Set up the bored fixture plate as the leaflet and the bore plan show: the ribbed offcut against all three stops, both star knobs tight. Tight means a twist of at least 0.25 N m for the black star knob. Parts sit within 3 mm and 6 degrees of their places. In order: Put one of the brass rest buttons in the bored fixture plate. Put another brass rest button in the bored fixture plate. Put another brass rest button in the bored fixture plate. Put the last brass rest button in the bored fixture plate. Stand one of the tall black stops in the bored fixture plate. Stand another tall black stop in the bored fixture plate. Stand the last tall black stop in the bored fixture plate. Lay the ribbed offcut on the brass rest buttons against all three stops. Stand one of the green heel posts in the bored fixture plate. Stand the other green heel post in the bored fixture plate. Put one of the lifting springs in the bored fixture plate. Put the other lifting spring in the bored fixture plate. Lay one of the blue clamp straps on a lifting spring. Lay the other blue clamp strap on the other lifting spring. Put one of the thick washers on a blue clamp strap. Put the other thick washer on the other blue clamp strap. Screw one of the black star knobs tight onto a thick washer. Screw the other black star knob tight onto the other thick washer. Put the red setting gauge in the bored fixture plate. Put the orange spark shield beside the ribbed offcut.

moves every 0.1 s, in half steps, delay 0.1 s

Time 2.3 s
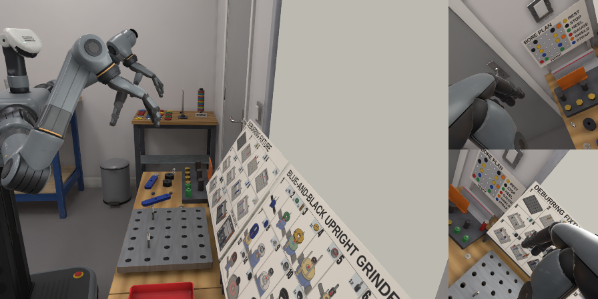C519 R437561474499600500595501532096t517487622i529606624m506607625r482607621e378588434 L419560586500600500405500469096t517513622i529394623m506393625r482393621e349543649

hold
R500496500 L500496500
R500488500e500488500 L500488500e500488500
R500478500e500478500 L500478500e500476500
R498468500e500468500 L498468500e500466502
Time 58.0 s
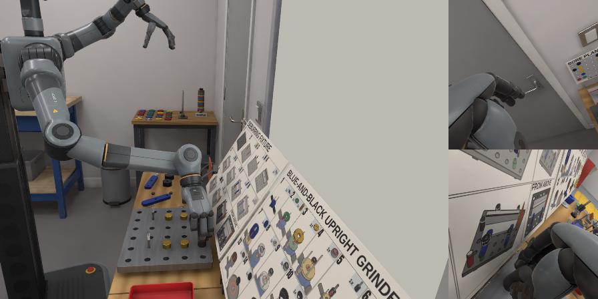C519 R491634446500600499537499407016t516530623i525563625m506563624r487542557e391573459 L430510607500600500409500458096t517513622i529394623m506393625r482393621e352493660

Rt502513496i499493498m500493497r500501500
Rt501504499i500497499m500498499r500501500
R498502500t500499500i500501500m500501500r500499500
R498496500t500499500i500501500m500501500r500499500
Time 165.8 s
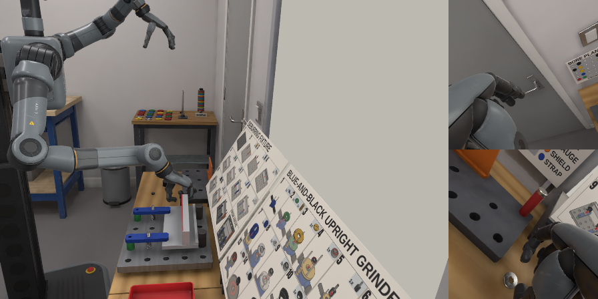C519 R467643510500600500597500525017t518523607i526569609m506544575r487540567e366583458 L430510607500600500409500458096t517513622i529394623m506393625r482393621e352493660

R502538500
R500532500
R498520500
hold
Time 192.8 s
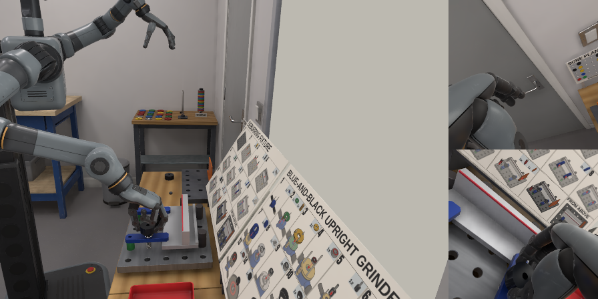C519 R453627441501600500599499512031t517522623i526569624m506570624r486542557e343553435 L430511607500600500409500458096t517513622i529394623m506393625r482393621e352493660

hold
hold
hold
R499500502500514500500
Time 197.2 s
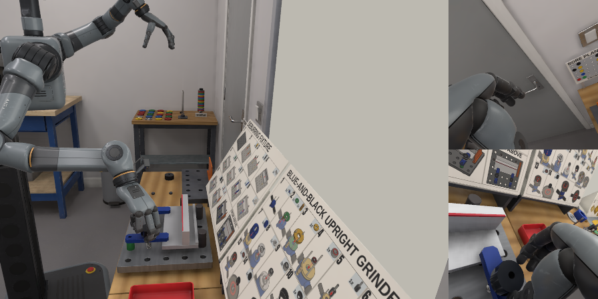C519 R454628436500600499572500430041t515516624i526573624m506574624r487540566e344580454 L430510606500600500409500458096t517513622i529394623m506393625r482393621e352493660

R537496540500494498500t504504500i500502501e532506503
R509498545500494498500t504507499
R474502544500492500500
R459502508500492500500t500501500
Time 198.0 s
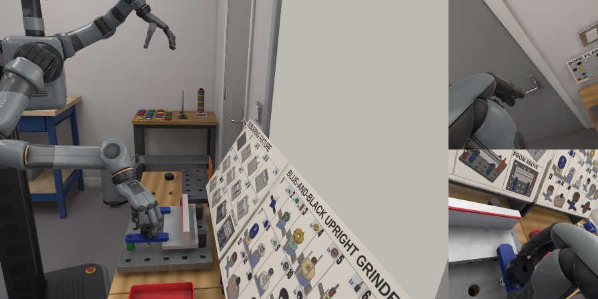C519 R450628440501600499580499440045t517519624i527583625m506578625r487540567e340577453 L430511607500600500409499458096t517513622i529394623m506393625r482393621e352493660

R531500468500494500500i499490499m500498500
R546498503500494500500i500497499m500501500
R538502536500492500500m500502500e530504497 L505502503
R532502548500492500500i500501500
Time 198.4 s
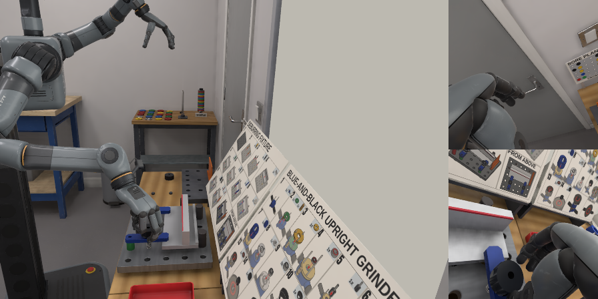C519 R454628436500600499583499444041t514517624i526574624m506574625r487540567e342576451 L430510606500600500409500458096t517513622i529394623m506393625r482393621e352493660

R529498549500492500500t504504500
R501498547500492500500t505507500 L500500502
R469500541500492500500
R459502500500494500500t500501500
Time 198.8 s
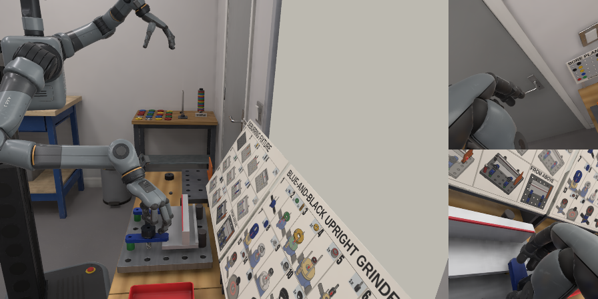C519 R457628446500600499586499449040t517518624i526575624m506575625r487540567e346577451 L430511607500600500409500458096t517513622i529394623m506393625r482393621e352493660

R465500457500494500500
R462502435500494500500
R462502435500494500500m500491499 L497498495
R496502450500494502500m500491499 L497498495
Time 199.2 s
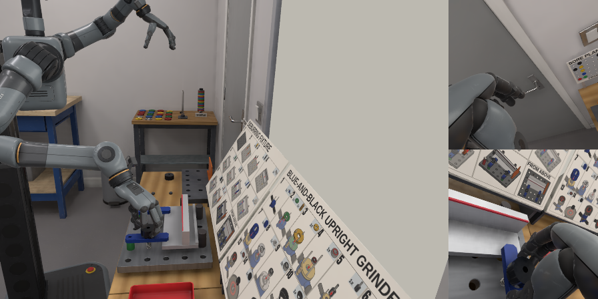C519 R450628439501600499589498454045t517519624i527582625m506578625r487540567e338573450 L430511607500600499409499458096t517513622i529394623m506393625r482393621e352493661

R535502473500494502500i499491500m500498500
R546498511500494500500e542500488
R531500542500492500500i500499500m500502500 L503502505
R523498552500492500500i500501500
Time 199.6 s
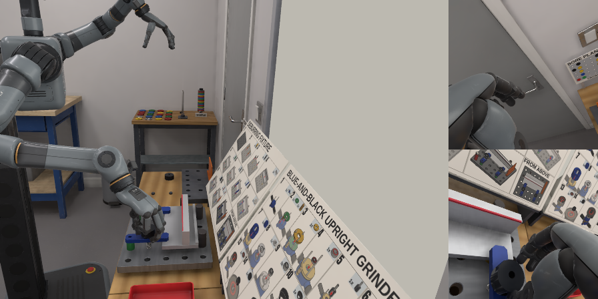C519 R455628437500600499591500459042t514515624i526574625m506574625r487540567e342571446 L430511606500600500409500458096t517513622i529394623m506393625r482393621e352493660

R521498552500492498500
R493498547500492498500t504506500
R461502534500492500500
R459502492500492500500t500501500
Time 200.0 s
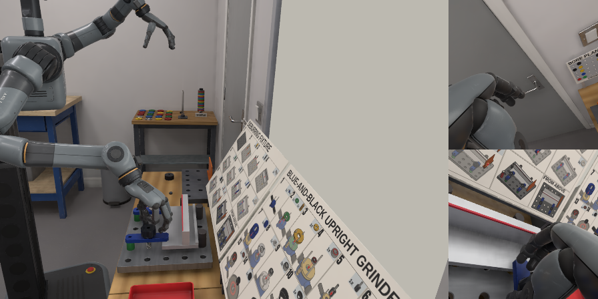C519 R455628447501600499594499465040t517518624i526575625m506575625r487540567e343572447 L430511607500600500409500458096t517513622i529394623m506393625r482393621e352493660

R474500451500492500500
R474502428500494502500
R469502431500496502500m500491498 L501498494
R474502453m500492499 L499498494
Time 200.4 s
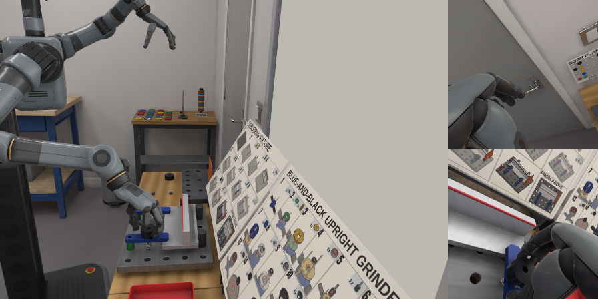C519 R451628439501600499596499471045t517519624i527582625m506578625r487540567e337567445 L430511607500600499409499458096t517513622i529394623m506393625r482393621e352493661

R485502481i499490500m500498500
R496498499500500500500i499491499m500501500
R501498504i499493499 L499502506
R507500504
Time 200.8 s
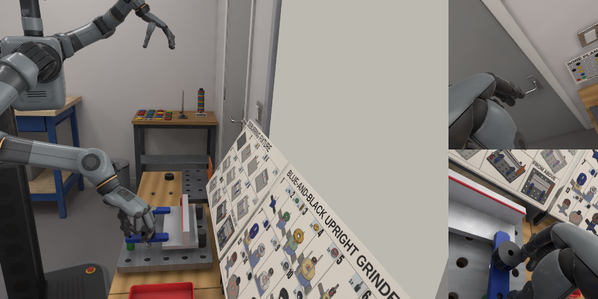C519 R447628434501600499596499470040t517519624i526577625m506574624r487540567e334565444 L430510606500600500409500458096t517513622i529394623m506393625r482393621e352493660

R534500504i499494499 L499500502
R558500508
R548500527
R523500544i500503500
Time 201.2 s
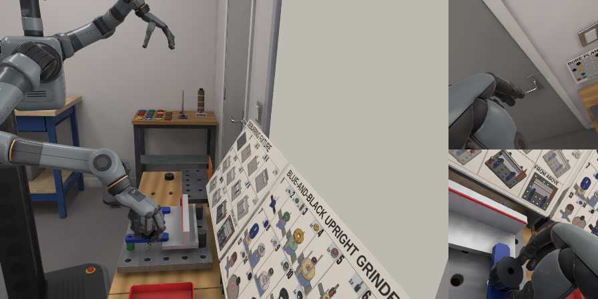C519 R455628435500600499596499471039t516518624i526571624m506575624r487540567e341566443 L429510607500600500409500458096t517513622i529394623m506393625r482393621e352493660

R517500551i500504501
R519498553t506507500e515514509
R493498545t505509499
R460502530t502505499i500501500
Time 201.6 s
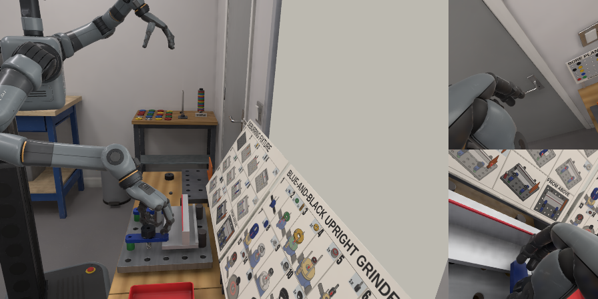C519 R458628446501600499596499471041t517518624i526574625m506575624r487540567e345570445 L429510607500600500409500458096t517513622i529394623m506393625r482393621e352493660

R459502492t499500500
R476498452
R479500429 L497498497
R477502430m500493499
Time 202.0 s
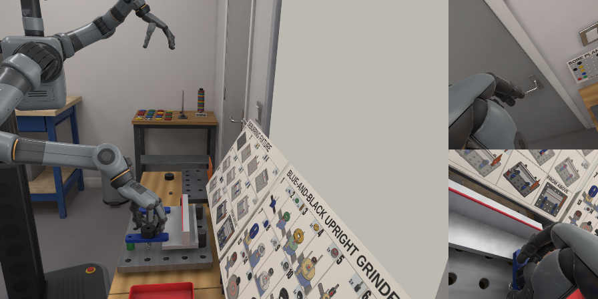C519 R452628443501600499596499472043t517519624i526575625m506581625r487540567e339568445 L430511607500600499409500458096t517513622i529394623m506393625r482393621e352493660

R507502451m500493499 L501498496
R541500482i499492499m500498500 L498498499
R542496519i500496500
R524500546500498500500i500499500m500501500 L501502506
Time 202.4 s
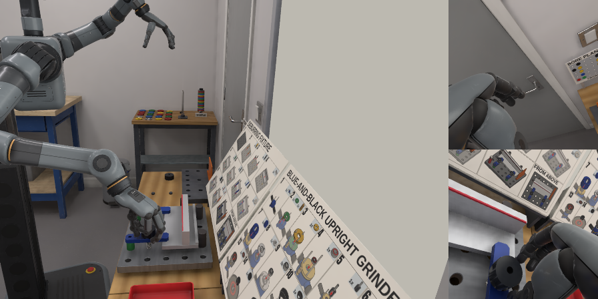C519 R455629435501600499596499471039t517519624i526575625m506574624r487540567e341566443 L430510606500600500409500458096t517513622i529394623m506393625r482393621e352493660

R518500557t502501500i500501500
R520498557t505505500
R494498549t505508500 L500500502
R460502530e460498506
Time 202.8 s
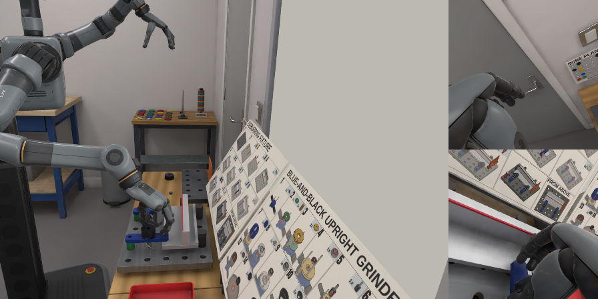C519 R458628446501600499596499472041t517517624i526575625m506575624r487540567e344569445 L430510607500600500409500458096t517513622i529394623m506393625r482393621e352493660

R458502488t500501500 L500500498
R475500450
R479500433t499499500
R477502431m500493499 L501500496
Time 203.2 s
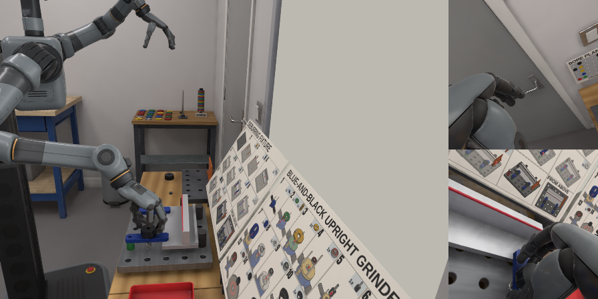C519 R452628443501600499596499472042t517519624i526575625m506581625r487540567e339568445 L430511607500600499409500458096t517513622i529394623m506393625r482393621e352493660

R507502451m500493499
R538500480i499493500m500498500
R541496517
R524500546i500499500m500501500 L501502504
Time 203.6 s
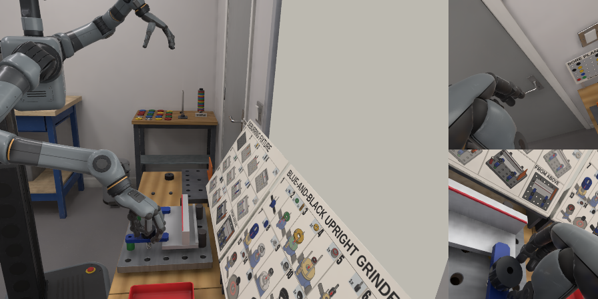C519 R455629435501600500596499472040t517518624i526575625m506574625r487540567e341565442 L430510606500600500409500458096t517513622i529394623m506393625r482393621e352493660

R518500557
R518498557t505506500i500501500m500501500 L499500504
R494498549t505508500 L501500504
R460502530
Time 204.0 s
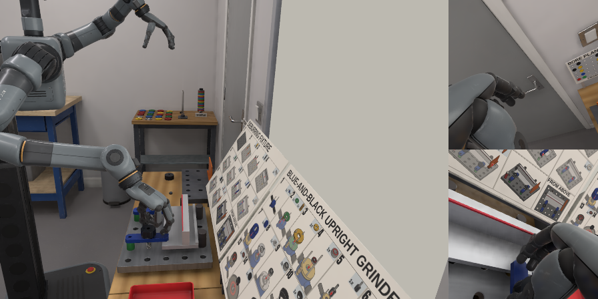C519 R458628446501600499596499472041t516517624i526575625m506575625r487540567e344569444 L429510607500600500409500458096t517513622i529394623m506393625r482393621e352493660

R458502488t500501500 L500500498
R478498454t499499500
R502500456e506480484
R512502474m500493499 L501498496
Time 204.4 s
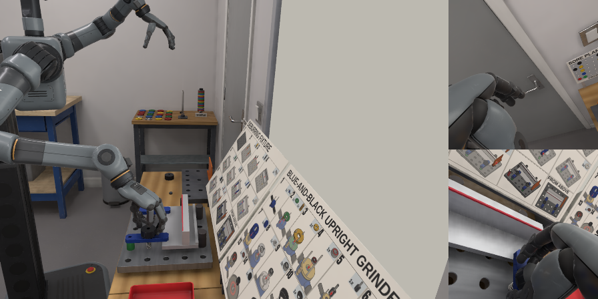C519 R452628443501600499596499472042t517519624i526575625m506580626r487540567e339568445 L430511607500600499409500458096t517513622i529394623m506393625r482393621e352493660

Rm500494499
R504498499m500498500 L500500500
Rm500501500
R501498504 L499500502
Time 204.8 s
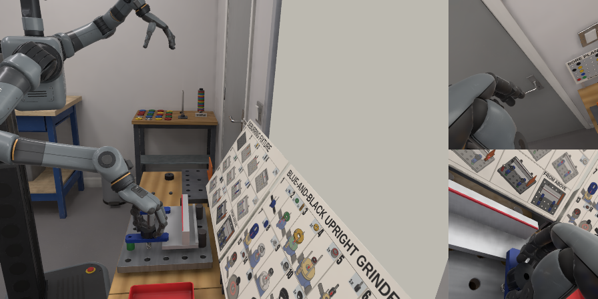C519 R454629441501600500596499472039t517518624i526575625m506574625r487540567e340566443 L430510606500600500409500458096t517513622i529394623m506393625r482393621e352493660

R500500502t500503500i500497500m500497500
R500502498t500505500i499495500m500495500 L500500500
R499502496500504500500t500505500i499495500m500495500
R500500498500512500500t500505500i499495500m500500499
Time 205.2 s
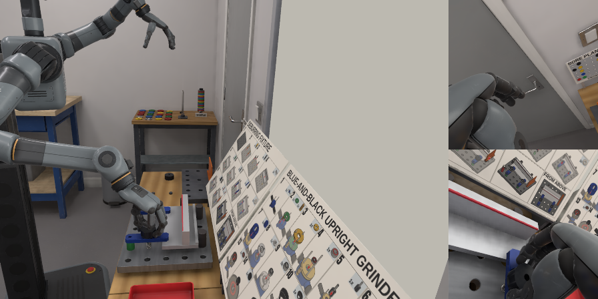C519 R454629441501600499596499471033t517522624i526571625m506572625r487540567e341567444 L430511607500600500409500458096t517513622i529394623m506393625r482393621e352493660

R500498500500518500500t499500500i499494500m500501500
R500500500500526500500t501513497i500494499m500493498r500500499
R500500500500534500500t503525493i499489497m500486496r500500497
R500500498500540500500t503527492i499488496
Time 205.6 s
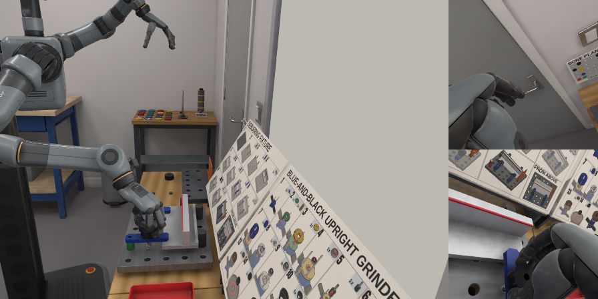C519 R454629441501600500590499456031t516523624i525569625m506572625r487540567e341571447 L430511607500600500409500458096t517513622i529394623m506393625r482393621e352493660

R500500500498544500500t503526492i499487496m500486496r500500497
R500500500498546500500r500500497
R500500498500546498500r500500497
R500500498500546498500m500485495r500500497e527526526
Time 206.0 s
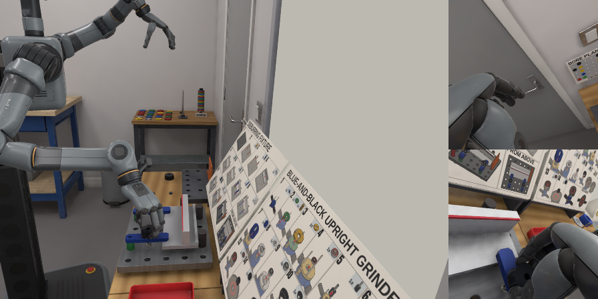C519 R454629441500600499571499430029t516524623i525568625m506571625r487540562e345579454 L430511607500600500409500458096t517513622i529394623m506393625r482393621e352493660

R500500498500546500500r500500497
R500500498500544500500
R500498498500546500500m500486495r500501497
R500498498500546500500t504526492i499487496m500485495
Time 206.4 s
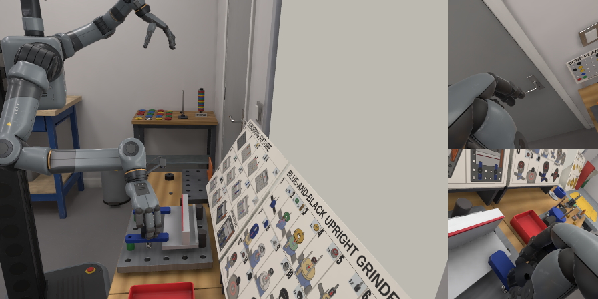C519 R455629441500600499543499410029t517524623i525568625m506571625r487540559e351585460 L430511607500600500409500458096t517513622i529394623m506393625r482393621e352493660

R498500500500546500500t503525493m500486496
R498500500500546500500i499488497r500501499
R498500500500546500500t503526492i499487496m500486495e543510524
R498500499500546500500t503529490i499485495m500484494r500502499
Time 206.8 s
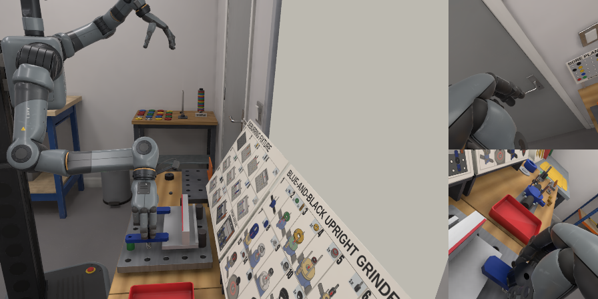C519 R455629440500600499510499400029t517524624i525569625m506571625r487542557e360589467 L430511607500600500409500458096t517513622i529394623m506393625r482393621e352493660

R498500499500544500500t504531489i499483495m500482494
R498498500500544500500t504533488m500482494
R498498500500546500500
R498500500500546500500t503532488m500482493
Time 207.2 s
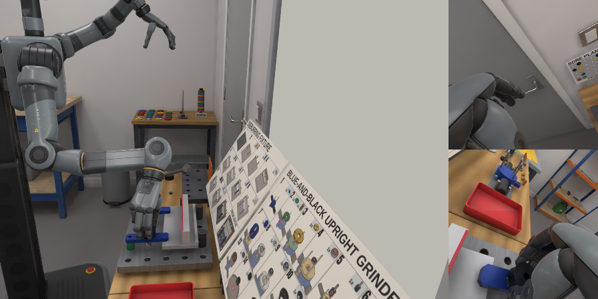C519 R455629440500600500476500403029t518525624i525569625m506571625r486543556e370591472 L430511607500600500409500458096t517513622i529394623m506393625r482393621e352493660

R498498500500542500500t503531489
R498498500500526500500t503530489i499484495m500483494
Rt503529490
R497498503500502500500i499485495m500484494
